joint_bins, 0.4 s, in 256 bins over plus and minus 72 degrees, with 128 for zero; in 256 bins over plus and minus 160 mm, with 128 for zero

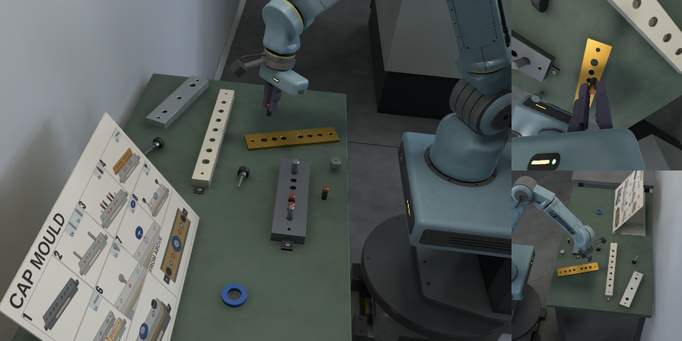R joints -29 25 -33 114 18 49 95, 522 49 102, 12 13 -98, 74 -67 0, 10. Torso joints 295. Camera 470 983 724, 6 -75 -66, -99 -12 5

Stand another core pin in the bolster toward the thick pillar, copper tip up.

105 123 126 133 124 124 151 0 128
